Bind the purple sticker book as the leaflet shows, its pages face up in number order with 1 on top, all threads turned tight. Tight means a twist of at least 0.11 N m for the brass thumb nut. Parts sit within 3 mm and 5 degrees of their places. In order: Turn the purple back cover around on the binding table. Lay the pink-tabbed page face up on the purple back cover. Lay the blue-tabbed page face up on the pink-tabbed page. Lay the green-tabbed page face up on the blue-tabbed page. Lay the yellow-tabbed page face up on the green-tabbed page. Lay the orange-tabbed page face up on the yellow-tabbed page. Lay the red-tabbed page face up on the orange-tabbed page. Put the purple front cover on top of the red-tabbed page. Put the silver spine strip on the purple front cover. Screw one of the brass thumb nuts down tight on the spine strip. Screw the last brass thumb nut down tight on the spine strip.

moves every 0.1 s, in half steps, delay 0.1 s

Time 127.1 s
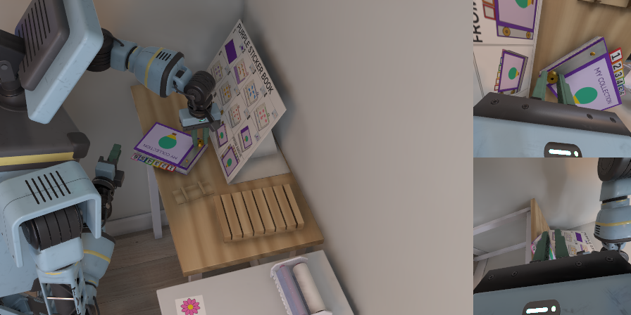C547 R423818550515497599509401495012e414832419 L481827564500600500408500461020e408761588

L500500500500404500500
L500500500500412500510
L501500502500444500509e500494500
hold
hold
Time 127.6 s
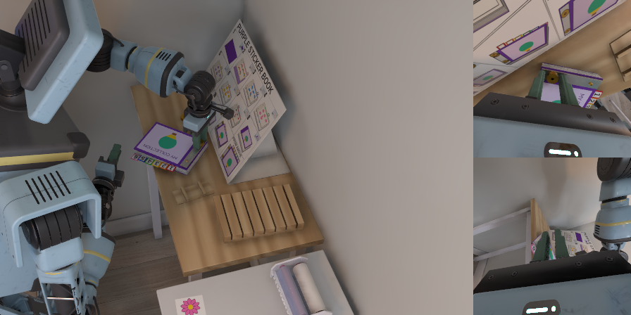C547 R423817550515497599509401495012e414832419 L481827564500600500456500410029e408761588

L499500498
L499492498
L498484496
L495478489
L489480479
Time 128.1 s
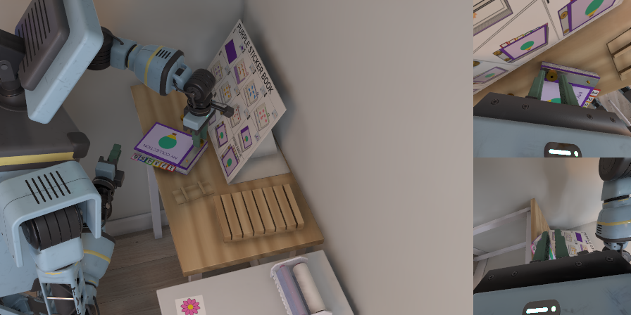C547 R423818550515497599509401495012e414832419 L481825563500600500455500411029e408760588

L484488467
L482498462
L484510467
L489520479
L495524489
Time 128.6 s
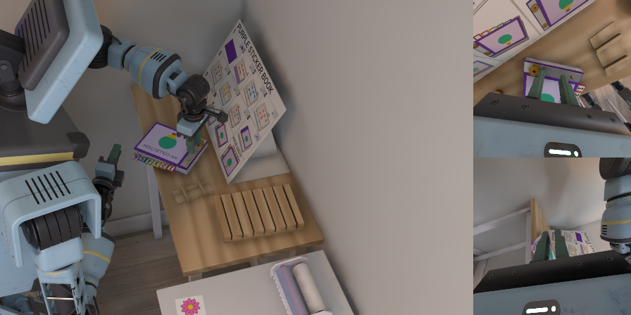C547 R423818550515497599509401495012e414832419 L477824555500600500455500411029e408759589

L498522496
L500516500
L500510500
hold
hold
L499506498
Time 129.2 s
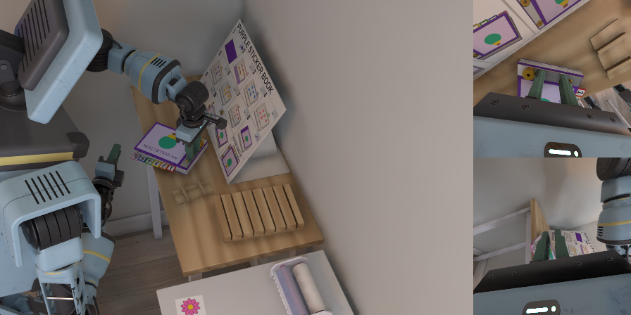C547 R423818550515497599509401495012e414832419 L476828554500600500455500411029e408762589

L499508498
L497508499
L497510499
L498510501
L501510502
L502512499
L501512497
hold
L498512496
L499512498
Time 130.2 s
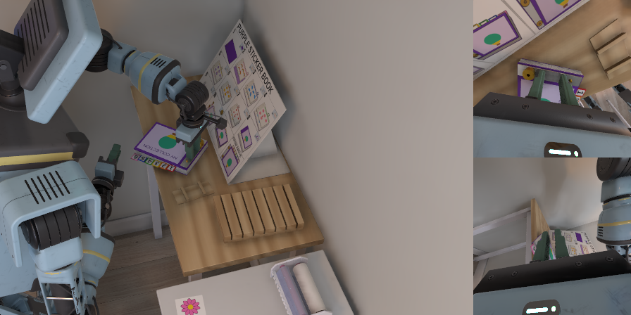C547 R423818550515497599509401495012e414832419 L476828554500600500455500411029e408762588

L500512500
L500508500
L500506500
hold
L500504500
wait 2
L499504498
L498504496
L498506496
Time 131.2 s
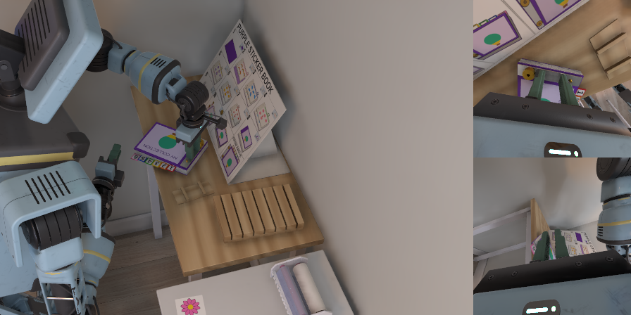C547 R423817550515497599509401495012e414832419 L476828554500600500455500411029e408762589

L498502496
L498502496
L498502496
hold
L498504496
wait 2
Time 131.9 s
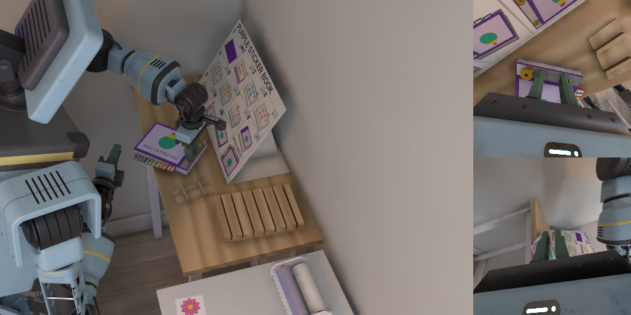C547 R423818550515497599509401495012e414832419 L476828553500600500455500411028e408762589

L498494496500500500505
L499484498500496500500
L502472506500482500500
L505470513500464500500
L510480520500440500500
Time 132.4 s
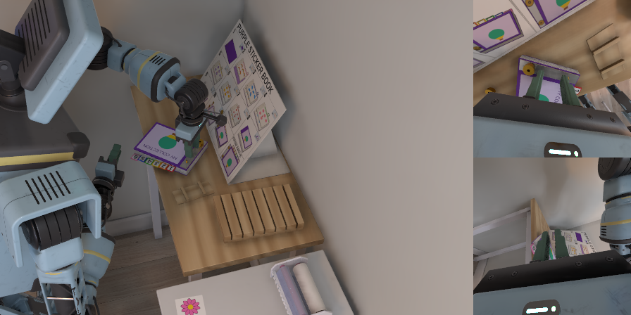C547 R423817550515497599509401495012e414832419 L476824553500600500464500407033e408760589

L513490525500418500500
L514496529500408500500
L515500531502402499500
L513502527502400499500
L511502521500400500500
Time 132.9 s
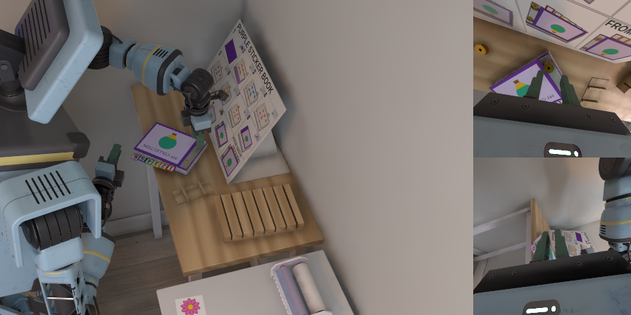C547 R423818550515497599509401495012e414832419 L480822561500600500543500410034e408760589

L506502515500400500500
L503506507502402499500
L501510502501402497500
L500512500501400497500
L500514500500400500500e501504497
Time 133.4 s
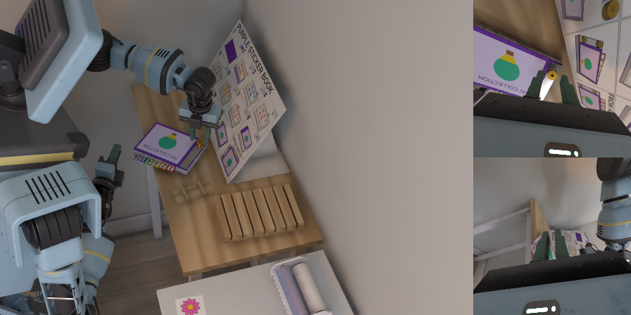C547 R423818550515497599509401495012e414832419 L481824563500600500598500483034e408762588

L500514500500402500500
L500512500500410500500
L500512500500426500500
L500508500500456500500
hold
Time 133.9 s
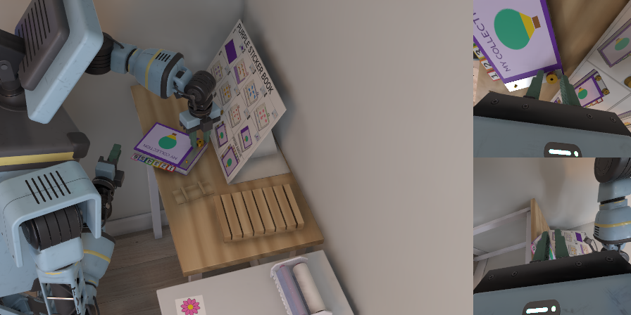C547 R423818550515497599509401495012e414832419 L481827563500600500581500559033e408764588

L500500500500498500500
L500500500
L500500500500508500478
L500500500500544500500
L500500500500582500500
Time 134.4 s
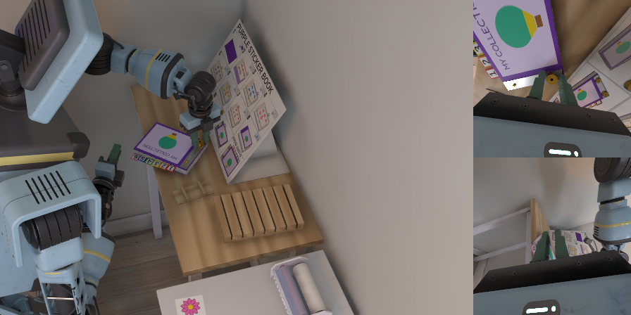C547 R423818550515497599509401495012e414832419 L481827563500600500583500556021e408764588

L500500500500598500500
L500500500500602500500
L500500500500602500500
L500500500501602502500
L500500500501604502500
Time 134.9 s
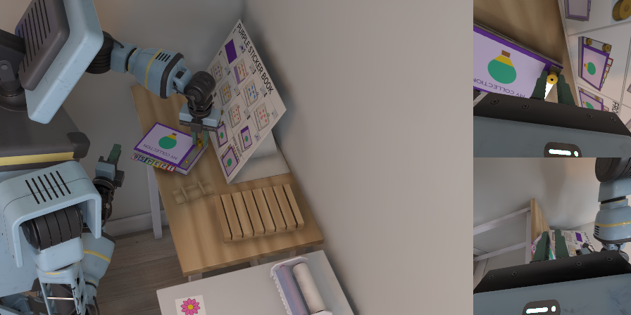C547 R423818550515497599509401495012e414832419 L481827563500600500594500467020e408763588

L498500501499604503500
L498500501499602503500
L498500501501600502500
L500500500500602500500
L500500500500602500500
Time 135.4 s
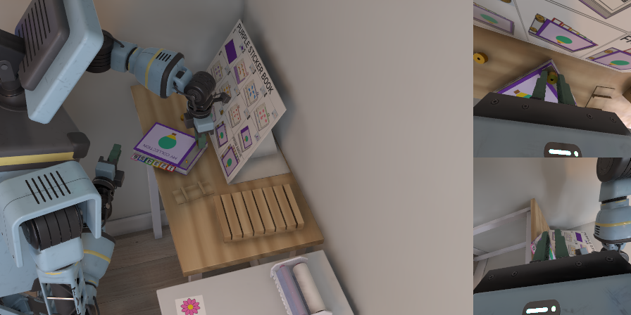C547 R423818550515497599509401495012e414832419 L481827563500600500526500403020e408762588

L500498500501604502500
L500498500501602502500
L500500500501602502500
L500498500500602500500
L500498500498602501500
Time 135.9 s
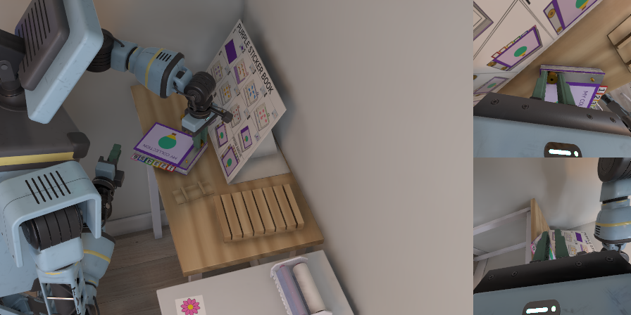C547 R423818550515497599509401495012e414832419 L481827563500600500434500424020e409761588

L500500500499602503500
L500500500501602502500
L500498500500602500500
L500498500498602501500
L500498500499602503500
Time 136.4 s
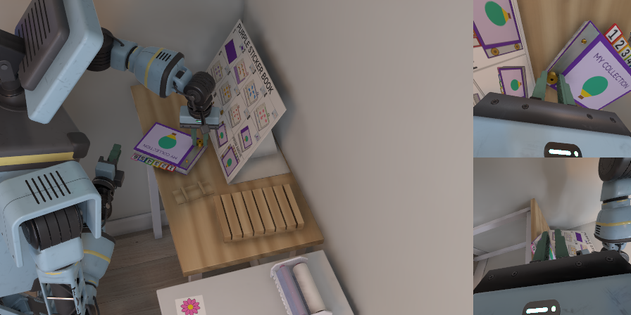C547 R423818550515497599509401495012e414832419 L481827563500600500401500512020e409761588

L500500500501602502500
L500500500500604500500
L500498500500602500500
L500498500501602502500
L500500500501602502500
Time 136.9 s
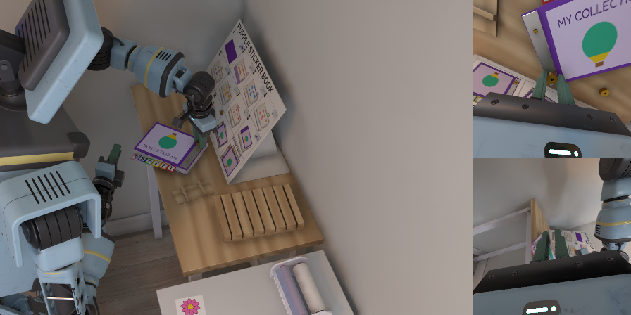C547 R423818550515497599509401495012e414832419 L481827563501600500454500589020e408760588

L500500500501594502500
L500498500501560502500
hold
hold
L500500500500500500500
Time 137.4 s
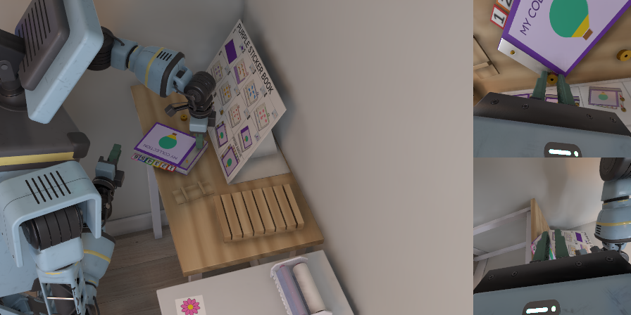C547 R423818550515497599509401495012e414832419 L481827563500600500507500600020e409760588

hold
L500498500500492500510
L500498500500456500509
L500498500500416500500
L500500500502398499500
L500500500501396497500
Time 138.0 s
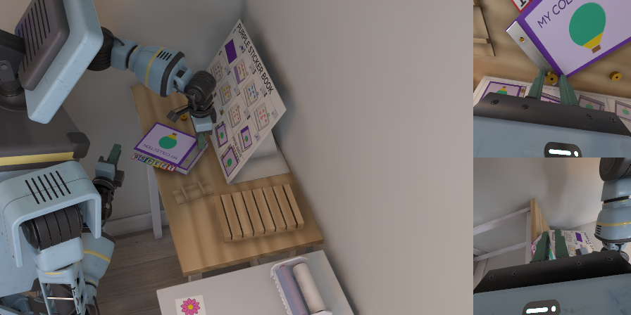C547 R423818550515497599509401495012e414832419 L481827563500600500465500594029e409760588

L500500500499396498500
L500502500500396500500e500496500
L500502500500394500500
L500500500501394497500
L500498500501396497500
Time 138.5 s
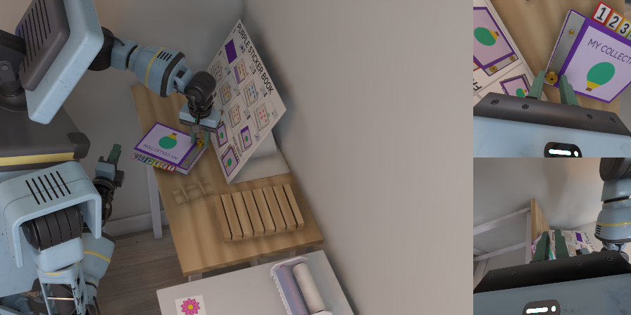C547 R423818550515497599509401495012e414832419 L481827563500600500402500521029e409760588

L500500500500396500500
L500500500500394500500
L500500500499394498500
L500500500499396498500
L500500500500396500500
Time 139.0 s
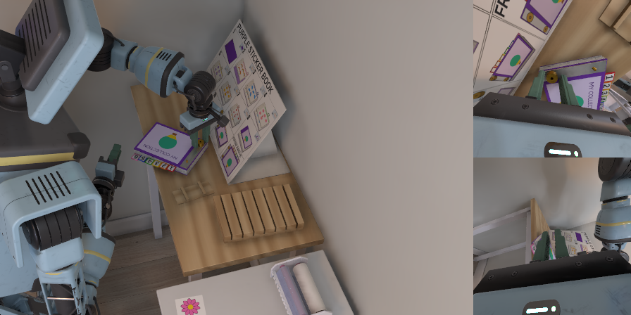C547 R423818550515497599509401495012e414832419 L481827563500600500429500429029e409761588

L500500500502396499500
L500500500502396499500
L500500500500394500500
L500500500499394498500
L500500500501394497500
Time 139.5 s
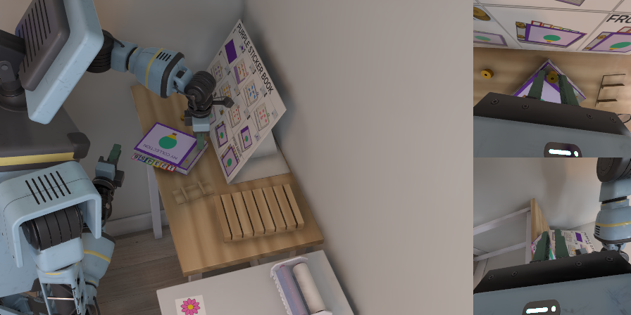C547 R423818550515497599509401495012e414832419 L481827563500600500521500402029e409762588

L500500500502394499500
L500500500500396500500e501498497
L500500500500396500500
L500500500500396500500
L499502498499396498500
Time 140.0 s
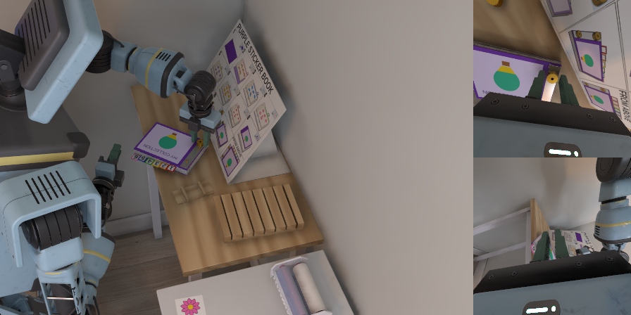C547 R423818550515497599509401495012e414832419 L481827563500600500593500464029e408762588

L500500500501394497500
L500500500502394499500
L500500500500394500500
L500500500500410500482
L500500500500484500500
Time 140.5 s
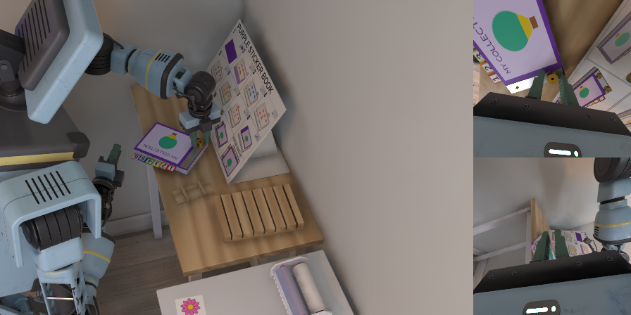C547 R423818550515497599509401495012e414832419 L481827563500600500581500558029e408764588

L500500500500562500500
L500500500498600501500
L500500500498606501500
L500500500501606502500
L500500500501606502500
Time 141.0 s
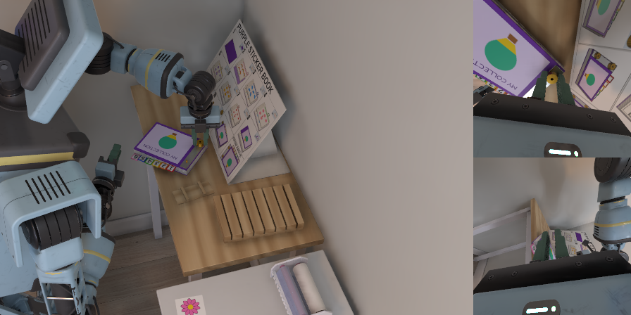C547 R423818550515497599509401495012e414832419 L481827563500600500600500498020e408764588

L500500500500606500500
L498500501500604500500
L498500501501604502500
L500500500501606502500
L500500500501604502500
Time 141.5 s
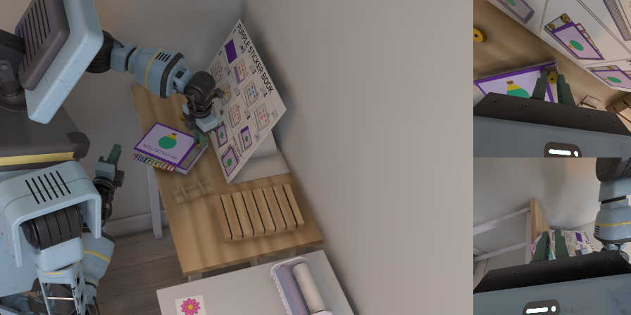C547 R423818550515497599509401495012e414832419 L481827563500600500552500414020e408762588

L500500500501604502500
L498500501501606502500
L498500501499606503500
L500500500499606503500
L500500500500606500500
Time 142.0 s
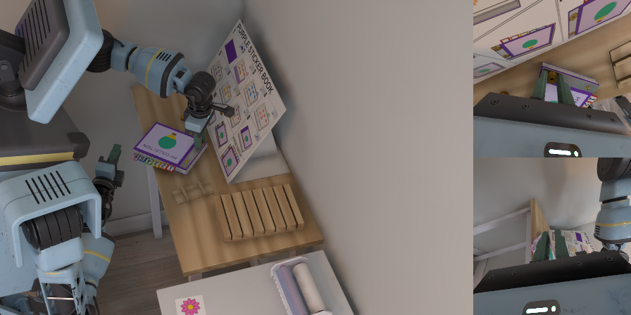C547 R423818550515497599509401495012e414832419 L481827563500600500456500410020e408762588

L500500500500604500500
L501500502500606500500
L501500502501606502500
L500500500499606503500
L500500500499604503500
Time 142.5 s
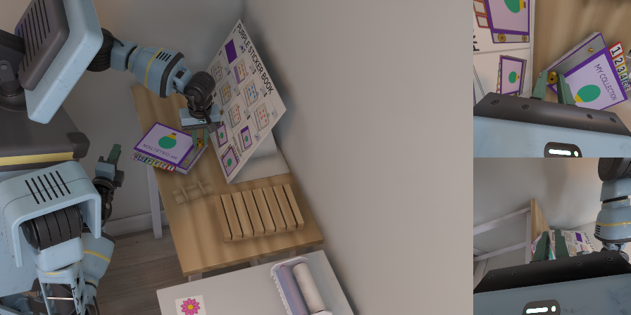C547 R423818550515497599509401495012e414832419 L481827563500600501401500488020e408761588

L500500500498606501500
L500500500500606500500
L502500499501606502500
L502500499501606502500
L500500500501606502500
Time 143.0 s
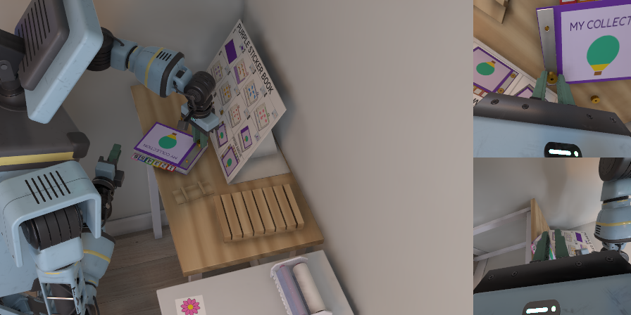C547 R423818550515497599509401495012e414832419 L481827563500600500436500577020e409760588

L500500500500604500500
L500500500500598500500
L500500500501562502500
hold
hold
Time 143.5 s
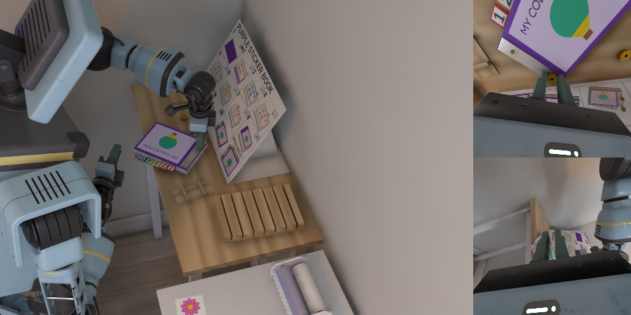C547 R423818550515497599509401495012e414832419 L481827563500600500508500600020e409760588

L500500500500500500500
hold
L500500500500492500510
L500498500500456500509
L500498500499416498500
L500500500501396497500
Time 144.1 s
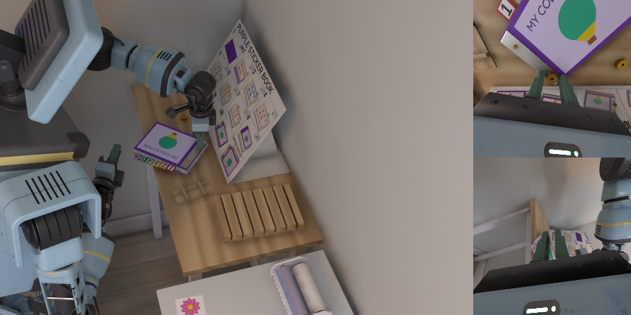C547 R423818550515497599509401495012e414832419 L481827563500600500485500599029e409760588

L500500500502392499500e500496500
L500500500500394500500
L500500500499394498500
L500500500499394498500
L500500500500394500500
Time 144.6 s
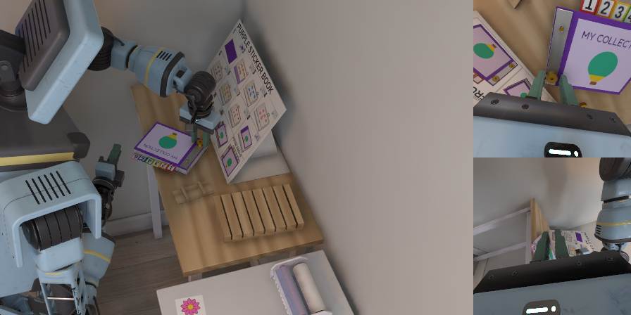C547 R423818550515497599509401495012e414832419 L481827563500600500408500540029e409760588

L500500500500394500500
L500500500501394497500
L500500500501392497500
L500500500500394500500
L500500500500394500500
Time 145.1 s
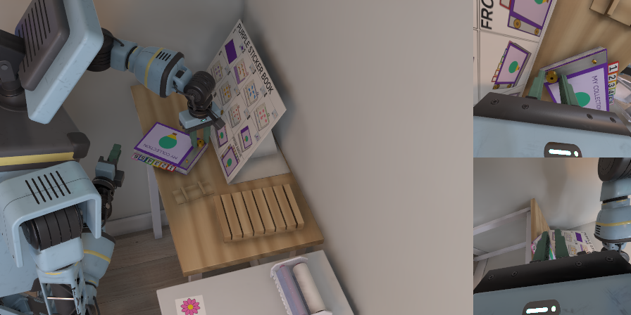C547 R423818550515497599509401495012e414832419 L481827563500600500418500443029e408761588

L500500500500394500500e500496500
L500500500499394498500
L500500500501394497500
L499500498502392499500
L500500500500408500482
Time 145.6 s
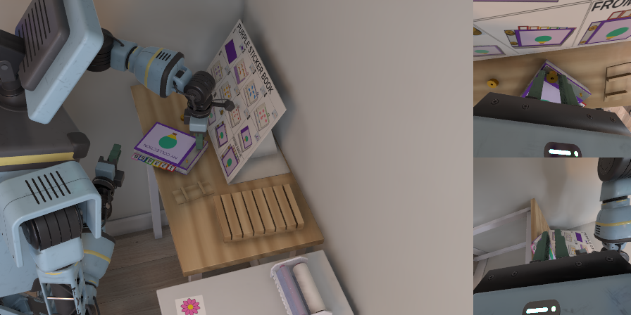C547 R423818550515497599509401495012e414832419 L481827563500600500504500400029e408761588

L500500500500484500500
L498500501500562500500
L500500500500600500500
L500500500501606502500
L500500500501606502500
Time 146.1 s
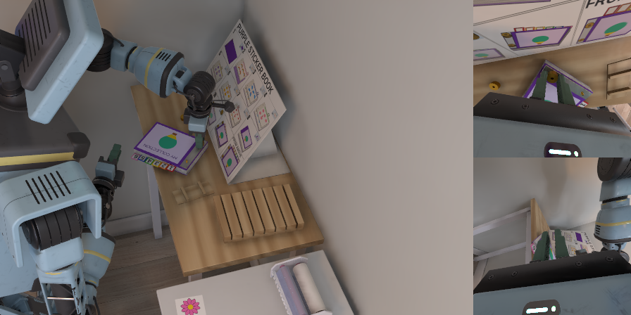C547 R423818550515497599509401495012e414832419 L481827563500600500478500402020e408761588

L500500500499606503500
L500500500498606501500
L500500500498606501500
L500500500501608502500
L499500498501606502500
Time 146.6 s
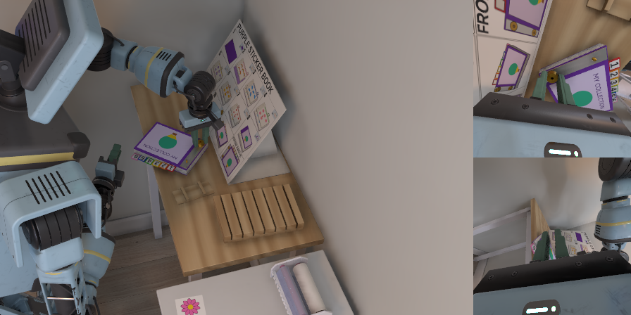C547 R423818550515497599509401495012e414832419 L481827563500600500406500466020e409761588

L499500498499606503500
L500500500499606503500
L500500500501606502500
L498500501501608502500
L498500501499606503500
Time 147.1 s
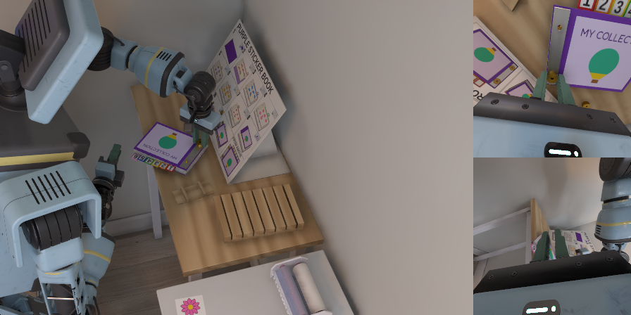C547 R423818550515497599509401495012e414832419 L481827563500600500421500562020e409760588

L498500501499606503500
L498500501501606502500
L500500500500600500500
L500500500500562500500
hold
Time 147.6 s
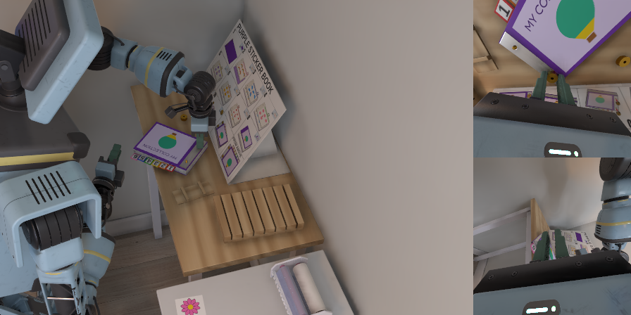C547 R423818550515497599509401495012e414832419 L481827563500600500504500600020e409760588

hold
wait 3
L499500503
hold
hold
hold
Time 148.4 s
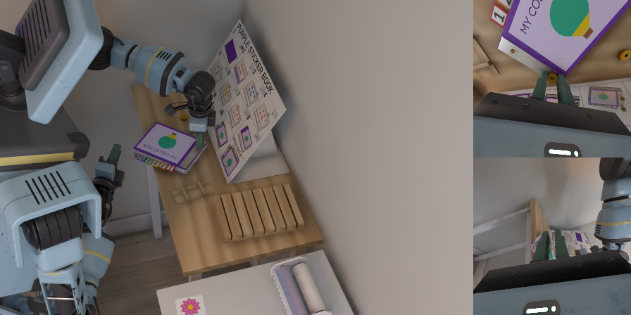C547 R423818550515497599509401495012e414832419 L481827563500600500507500600020e409760588

L501500502500456500510
L501500502500412500509
L499500498500398500500
L499500498502396499500
L500500500502396499500e502494499
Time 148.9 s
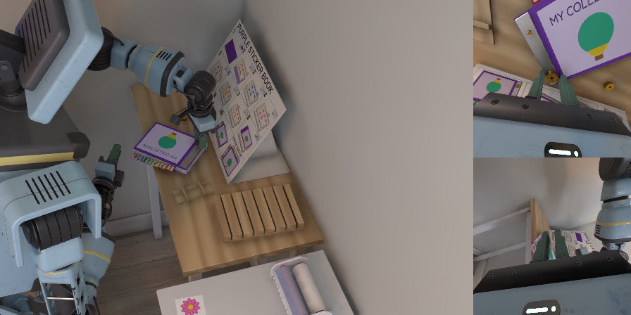C547 R423818550515497599509401495012e414832419 L481827564500600500448500585029e409760588

L500500500499396498500
L500500500499394498500
L500500500500394500500
L502500499500394500500
L502500499501394497500
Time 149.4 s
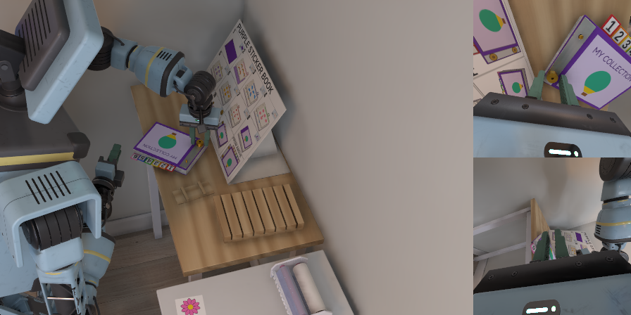C547 R423818550515497599509401495012e414832419 L481827564500600500400500503029e409760588

L500500500501396497500
L498500501500396500500
L500500500500394500500
L500500500499394498500
L500500500499394498500
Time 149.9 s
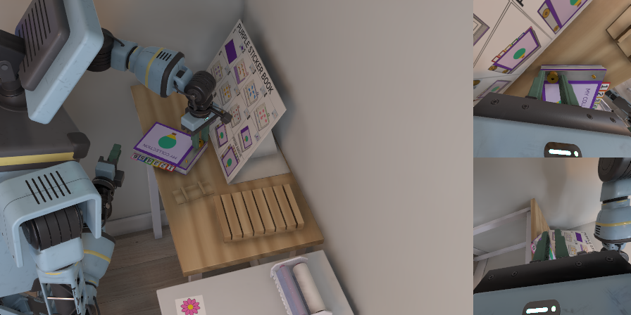C547 R423818550515497599509401495012e414832419 L481827564500600500444500417029e409761588

L500500500500394500500
L500500500502396499500
L500500500502396499500
L500500500500394500500
L500500500500394500500e499498498
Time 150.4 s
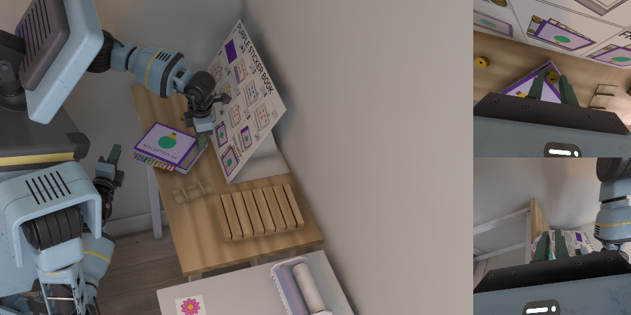C547 R423818550515497599509401495012e414832419 L481827564500600500539500408029e408762588

L500500500502396499500
L500500500501396497500
L499502498499394498500
L500500500500394500500
L500500500500396500500
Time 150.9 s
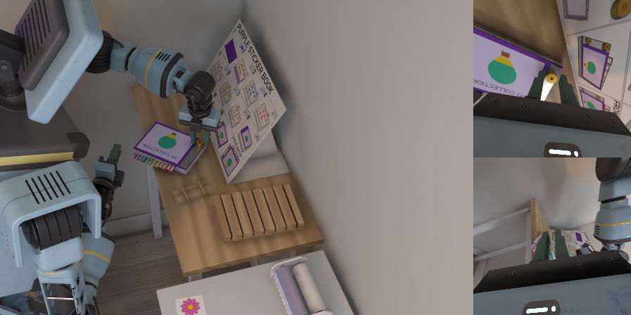C547 R423818550515497599509401495012e414832419 L481827564500600500599500484029e408763588

L500500500500396500500
L500500500502396499500
L500500500502410499482
L499500498500480500500
L500500500500556500500
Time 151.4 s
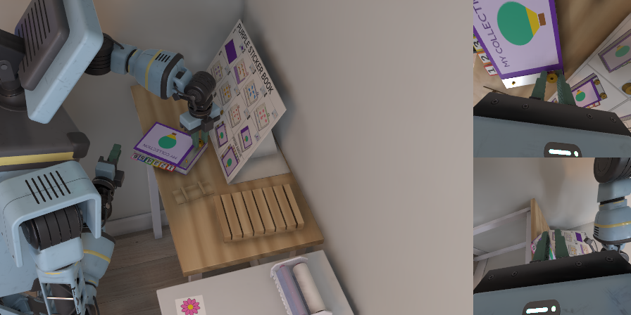C547 R423818550515497599509401495012e414832419 L481827563500600500576500565020e408764587

L500500500498594501500
L500500500498600501500
L500500500500598500500
L500500500501594502500
L500500500501570502500
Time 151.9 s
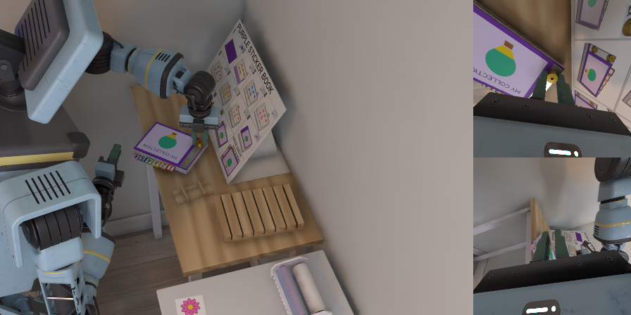C547 R423818550515497599509401495012e414832419 L481827563500600500599500484020e408763588

L500500500500546500500
L500500500500536500500
L500500500500532500500
L500500500500532500500
L500500500500538500500
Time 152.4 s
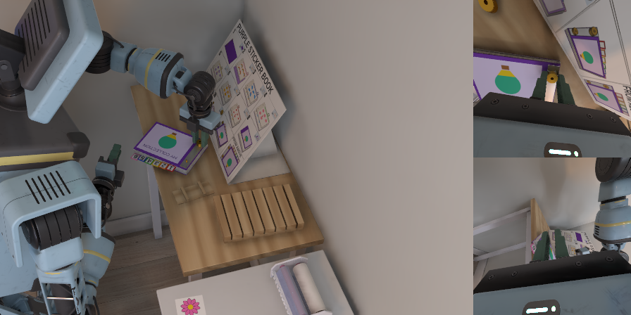C547 R423818550515497599509401495012e414832419 L481827563500600500583500445020e408763588

L500500500500560500500
L500500500499584503500
L500500500499596503500
L500500500500598500500
L500500500500598500500
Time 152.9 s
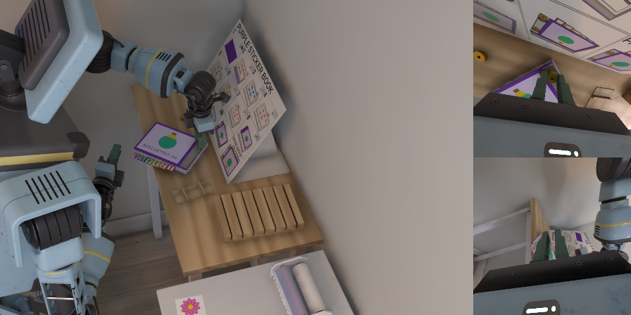C547 R423818550515497599509401495012e414832419 L481827563500600500528500404020e408762588

L500500500500600500500
L500500500500598500500
L500500500501592502500
L500500500501558502500
hold
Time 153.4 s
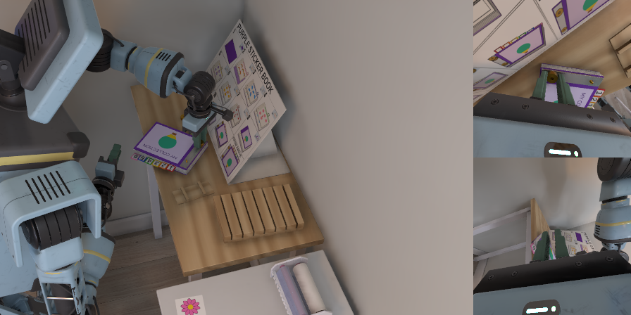C547 R423818550515497599509401495012e414832419 L481827564500600500444500417020e408761588

hold
hold
L500500500500518500500
L500502500498536501500
L500504500498540501500
